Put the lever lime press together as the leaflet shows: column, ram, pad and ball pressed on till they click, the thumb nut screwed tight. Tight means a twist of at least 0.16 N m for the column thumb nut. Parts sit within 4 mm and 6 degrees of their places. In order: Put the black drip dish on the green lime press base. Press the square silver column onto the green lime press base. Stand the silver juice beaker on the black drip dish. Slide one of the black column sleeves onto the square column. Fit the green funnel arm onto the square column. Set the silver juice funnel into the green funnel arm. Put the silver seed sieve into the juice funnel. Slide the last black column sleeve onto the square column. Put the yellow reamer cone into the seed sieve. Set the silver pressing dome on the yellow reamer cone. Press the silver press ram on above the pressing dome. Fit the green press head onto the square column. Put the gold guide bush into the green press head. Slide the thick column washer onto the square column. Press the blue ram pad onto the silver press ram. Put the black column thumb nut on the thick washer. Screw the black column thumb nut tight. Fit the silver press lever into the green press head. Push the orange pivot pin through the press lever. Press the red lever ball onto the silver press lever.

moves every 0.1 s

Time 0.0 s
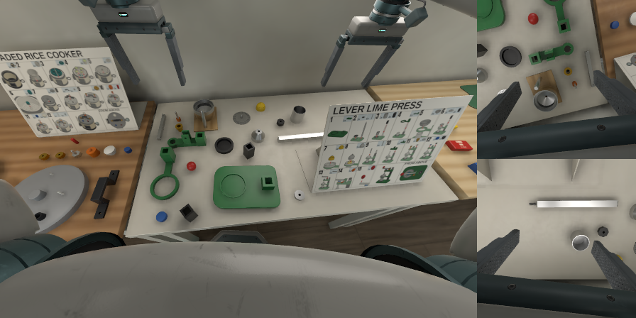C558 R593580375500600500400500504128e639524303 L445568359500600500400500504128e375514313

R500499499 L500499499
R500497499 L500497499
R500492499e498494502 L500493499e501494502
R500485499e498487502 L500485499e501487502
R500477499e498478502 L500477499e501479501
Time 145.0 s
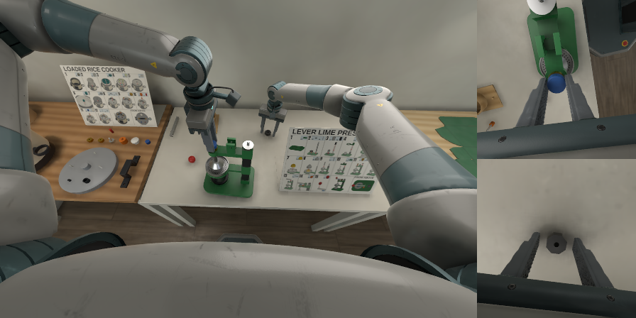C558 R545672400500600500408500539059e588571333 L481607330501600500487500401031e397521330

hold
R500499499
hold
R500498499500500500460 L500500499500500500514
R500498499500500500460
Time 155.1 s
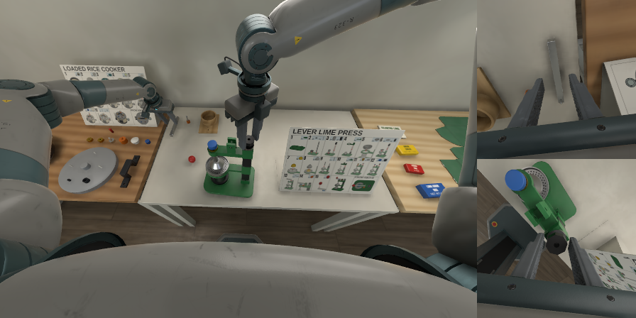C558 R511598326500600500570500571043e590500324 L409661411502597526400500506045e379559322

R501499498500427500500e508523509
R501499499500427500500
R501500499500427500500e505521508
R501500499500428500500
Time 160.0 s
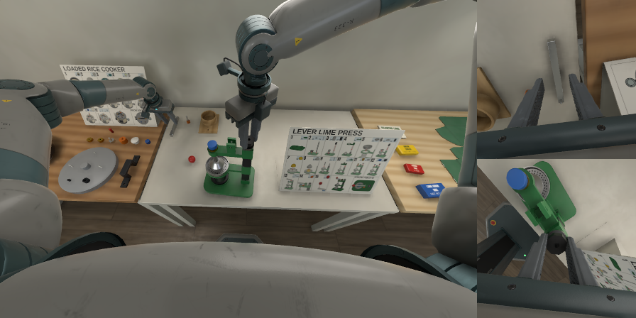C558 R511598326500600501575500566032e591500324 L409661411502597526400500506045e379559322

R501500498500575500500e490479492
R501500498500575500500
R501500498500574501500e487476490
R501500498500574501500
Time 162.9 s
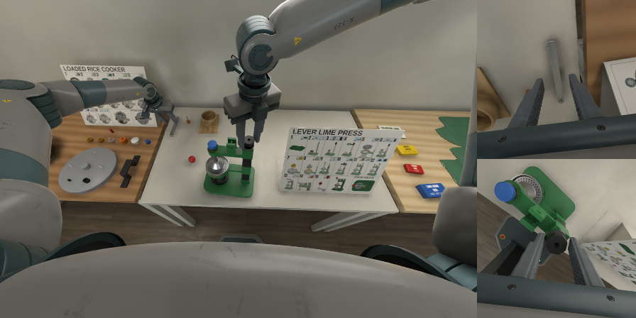C558 R511598326500600500585500553043e591500324 L409661411502597526400500506045e379560322

R501500498500428500500
R501499499500427500500
R500499499500427500500
R501499499500427500500e506523508
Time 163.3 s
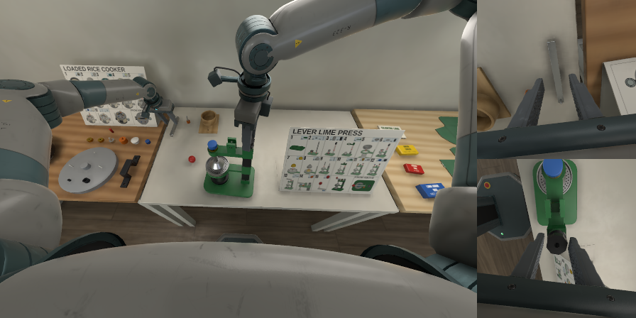C558 R511598326500600500532500595043e593506326 L409661411502597526400500506045e379560322

R501500499500428500500
R501500499500428500500e504519506
R501500498500428500500
R501499498500427500500e504517505
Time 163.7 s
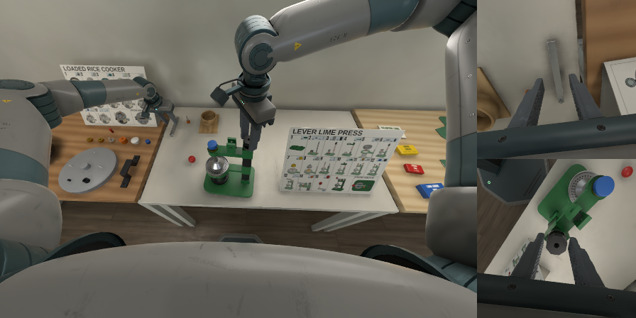C558 R511598326500600500456500590043e594512328 L409661411502597526400500506045e379560322

R501499498500427500500
R501499499500427500500
R501499499500427500500e503518505
R501500499500428500500
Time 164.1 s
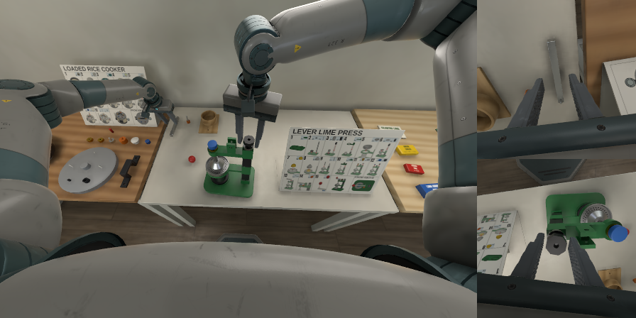C558 R511598326500600500402500522043e595518329 L409661411502597526400500506045e379559322

R502499499500428500500e502514503
R501500499500428500500
R501499499500427500500
R501499499500427500500e501517504
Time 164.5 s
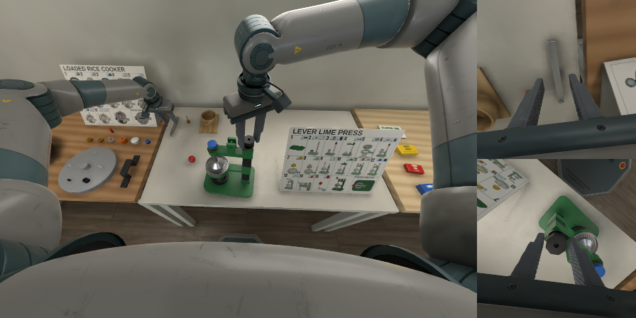C558 R511598326500600500415500447043e595522330 L409661411502597526400500506045e379559322

R501499499500431500500
R501499499500449500500
hold
hold
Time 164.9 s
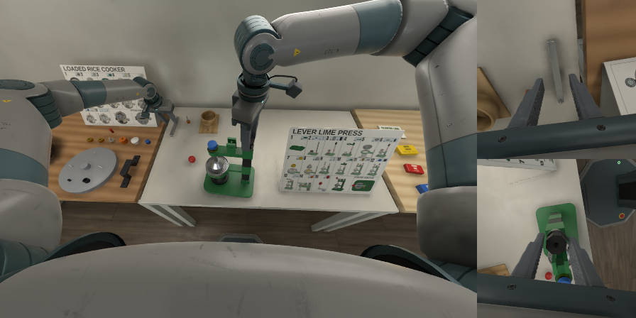C558 R511598326500600500461500408043e595526331 L409661411502597526400500506045e379560322

R501499499500496500500
hold
hold
hold
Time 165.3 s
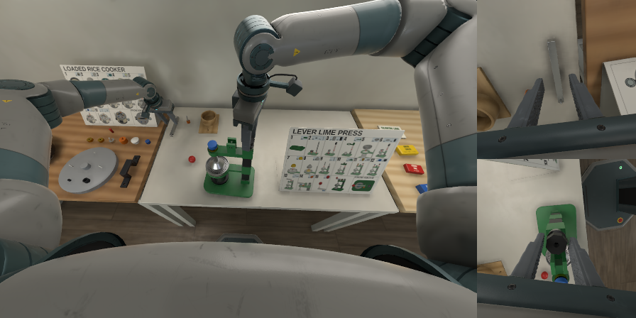C558 R511598326501600500464500407043e595526331 L409661411502597526400500506045e379560322

R501500498500500500460
R501500498500500500460
R501500498500500500468
hold
R501500498500504500500
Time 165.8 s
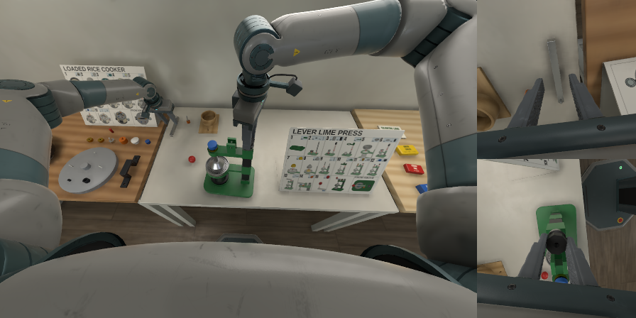C558 R511598326501600500464500407032e595526331 L409661411502597526400500506045e379560322

R501500498500523500500e501495499
R501500498500546500500
R501500498500564500500e500487497
R501500498500573500500
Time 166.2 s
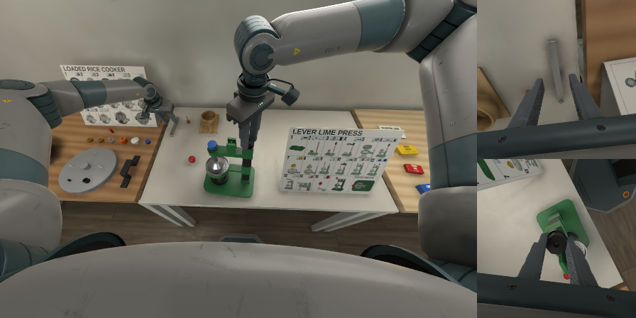C558 R511598326500600500433500426032e595524331 L409661411502597526400500506045e379560322

R501500498500576500500
R501500498500577500500e499485496
R501500498500578500500
R501500498500578500500
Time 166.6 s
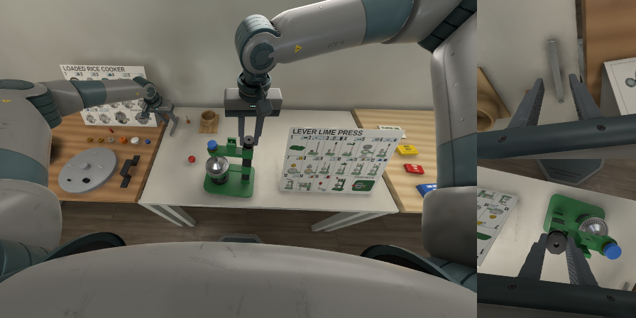C558 R511598326500600500400500509032e595519330 L409661411502597526400500506045e379559322

R501500498500578500500
R501500498500577500500e497484496
R501500498500577500500
R501500498500577500500
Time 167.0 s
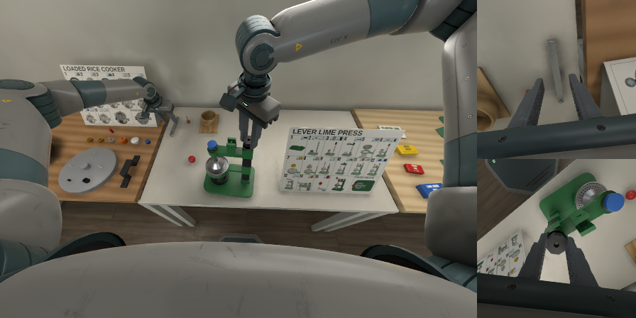C558 R511598326500600500432500573032e594514328 L409661411502597526400500506045e379559322

R501500498500578500500e495483495
R501500498500578500500
R501500498499578500500e494480494
R501500498499578500500
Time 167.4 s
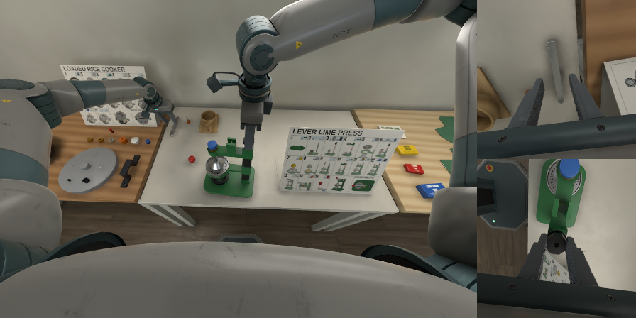C558 R511598326500600500520500598032e593508326 L409661411502597526400500506045e379560322

R501500498500578500500
R501500498500577500500e492481493
R501500498499577500500
R501500498499577500500
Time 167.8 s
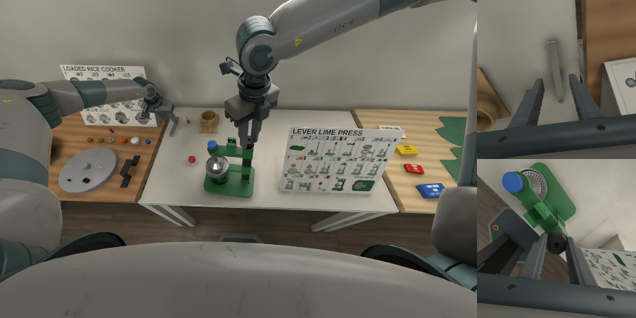C558 R511598326500600501586500551032e591500324 L409661411502597526400500506045e379559322

R501500498500578500500e489479492
R501500498500578500500
R501500498500578500500e486474489
R501500498500578501500
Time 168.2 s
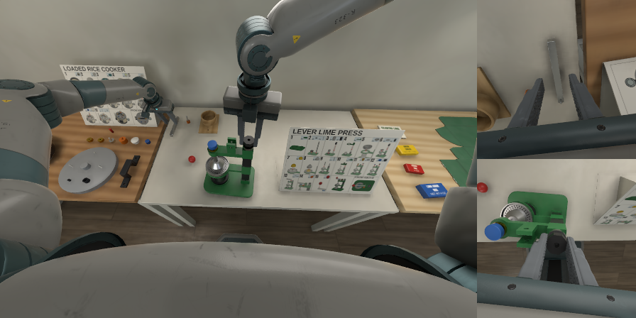C558 R511598326500600501595500470032e587493321 L409661411502597526400500506045e379559322

R501500498500578501500
R501500498500574500500
R501500498500554500500
R501500498500532500500
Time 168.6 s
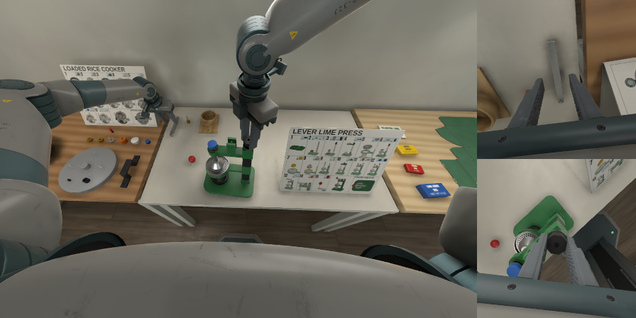C558 R511598326501600500555500417032e582485317 L409661411502597526400500506045e379559322

hold
hold
hold
hold
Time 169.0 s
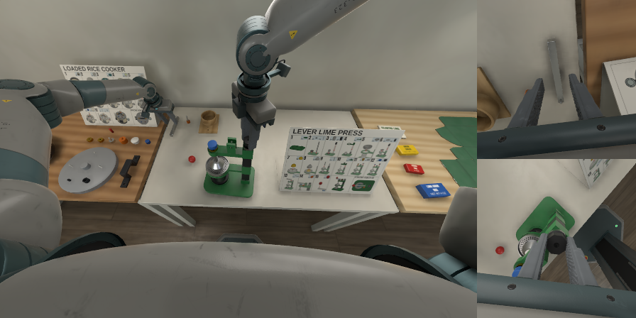C558 R511598326501600500545500411032e582484316 L409661411502597526400500506045e379559322

R501500498500499501511
hold
hold
hold
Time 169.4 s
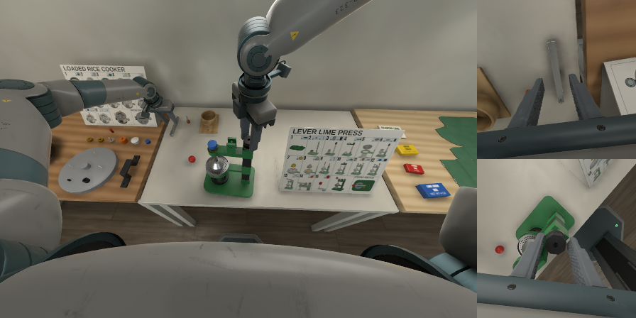C558 R511598326500600500546500411043e582484316 L409661412502597526400500506045e379559322

R501499500500496500500
R500499500500478500500e503508505
R501499499500457500500
R501499499500440500500
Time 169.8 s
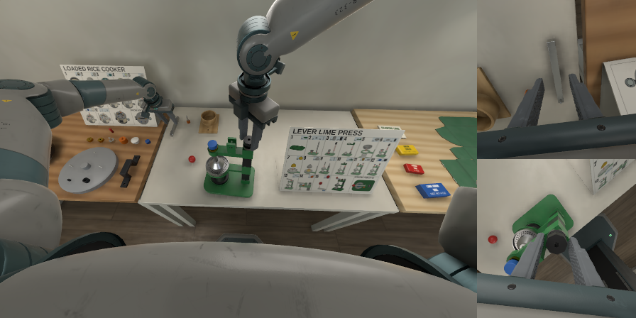C558 R511598326500600500567500426043e583486317 L409661412502597526400500506045e379559322

R501499499500432500500
R501499499500429500500
R501499499500428500500e513527513
R501500498500428500500
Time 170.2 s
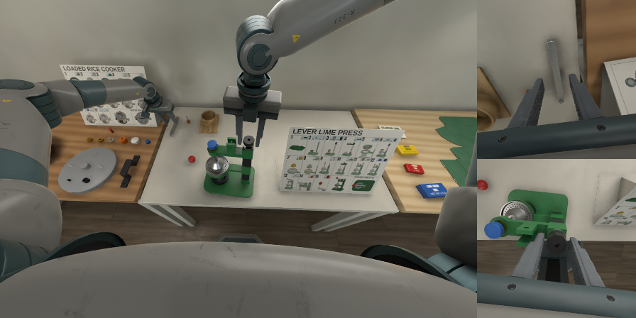C558 R511598326500600500599500483043e587494321 L409661411502597526400500506045e379559322

R501500499500427501500
R501500498500427501500e510524510
R501500499500427501500
R501499499500428500500
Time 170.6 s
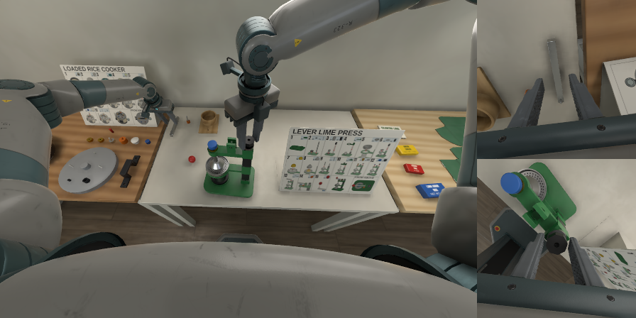C558 R511599326500600500576500565043e591501324 L409661411502597526400500506045e379560322

R501499499500428500500
R501499499500428500500e506520507
R501500498500427501500
R501499498500427501500
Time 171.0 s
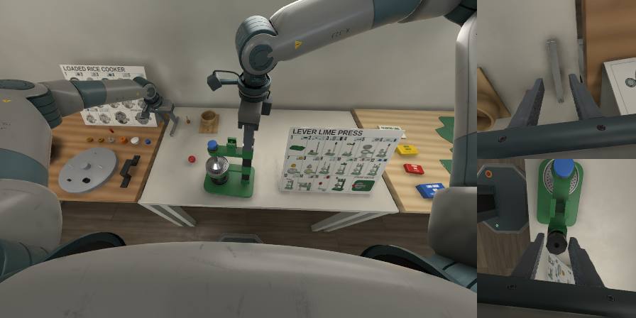C558 R511598326500600500508500600043e593507326 L409661411502597526400500506045e379560322

R501500498500427501500e505520506
R501499499500428500500
R501500499500428500500
R501499499500428500500
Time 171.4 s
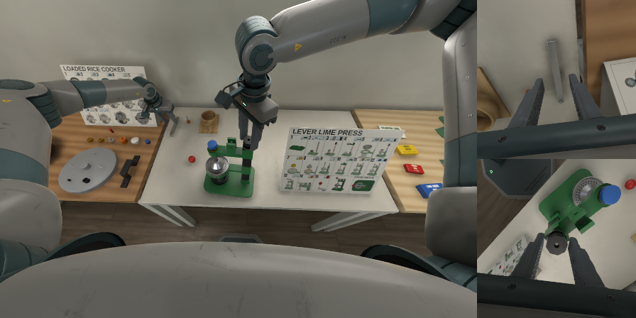C558 R511598326500600499435500576043e594513328 L409661411502597526400500506045e379559322

R501500499500427500500e503518505
R501499499500427500500
R501499499500427500500
R501499499500427500500e502515504
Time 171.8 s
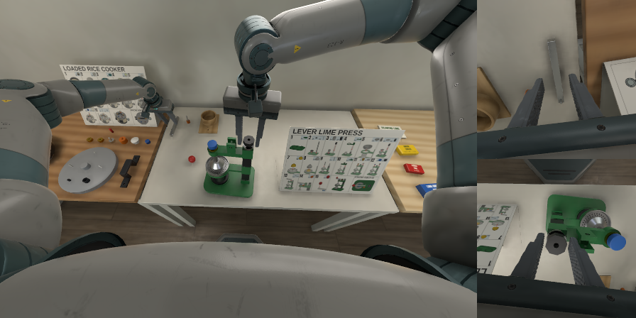C558 R511598326500600499401500517043e595518330 L409661411502597526400500506045e379559322

R501499499500428500500
R501500499500428500500
R501500499500428500500e502516504
R501500499500427501500
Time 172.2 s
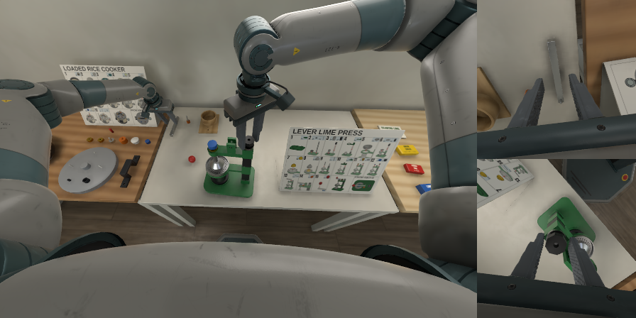C558 R511598326501600499418500443043e595523331 L409661411502597526400500506045e379559322

R501499499500431501500
R501499498500449500500e501509502
R501499498501470500500
hold
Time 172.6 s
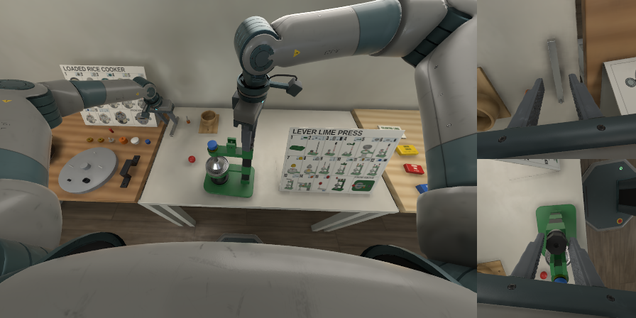C558 R511598326500600500466500406043e595526331 L409661411502597526400500506045e379560322

hold
R501499499500499500500
hold
hold
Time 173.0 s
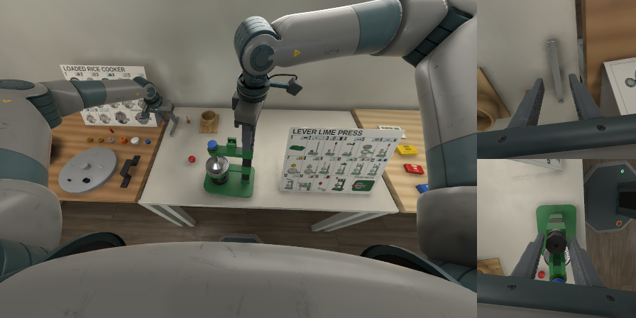C558 R511598326500600500470500405043e595526331 L409661411502597526400500506045e379560322

R501500499500500500460
R501499498500500500460
R501499498500500500466
hold
R501499498500504500500
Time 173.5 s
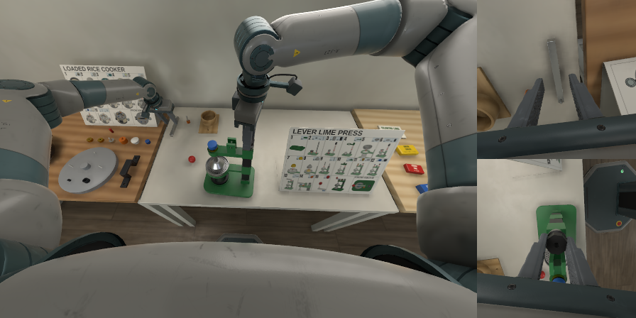C558 R511598326500600500469500405032e595526331 L409661411502597526400500506045e379559322

R501499498500523500500
R501499498500546500500
R501499498500564500500e500490498
R501500498500573500500
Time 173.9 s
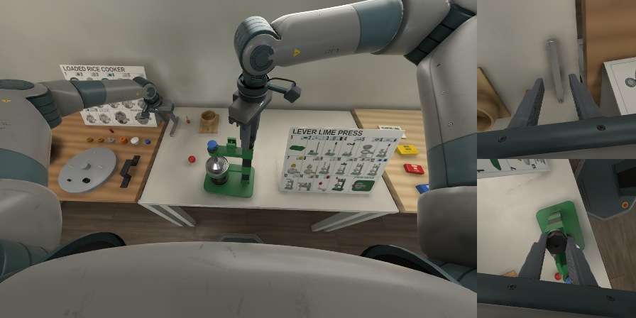C558 R511598326500600500445500417032e595525331 L409661411502597526400500506045e379559322

R501500498500576500500e499486497
R501500498500577500500
R501500498500578500500e499485496
R501500498500578500500
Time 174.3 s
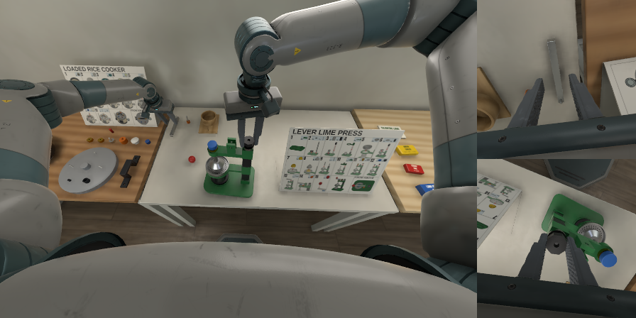C558 R511599326500600500401500483032e595520330 L409661411502597526400500506045e379560322

R501500498500578500500
R501500498500578500500e498485496
R501500498500577500500
R501500498500577500500e497482495
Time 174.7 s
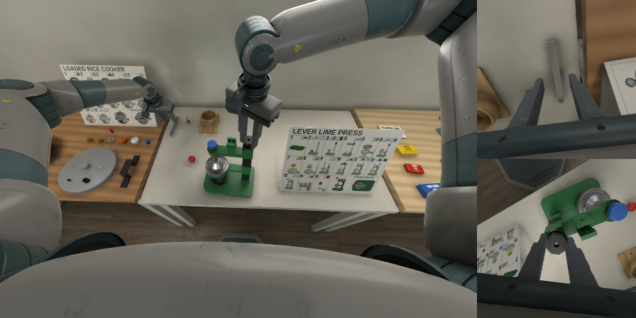C558 R511598326500600500422500562032e594514328 L409661411502597526400500506045e379559322

R501500498500577500500
R501500498500578500500
R501500498500578500500e495482495
R501500498500578500500
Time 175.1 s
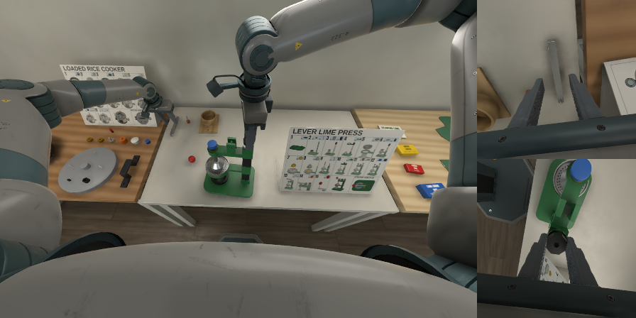C558 R511598326500600500504500600032e593509327 L409661411502597526400500506045e379559322

R501500498500578500500
R501500498500578500500e493480493
R501500498500577500500
R501500498500577500500
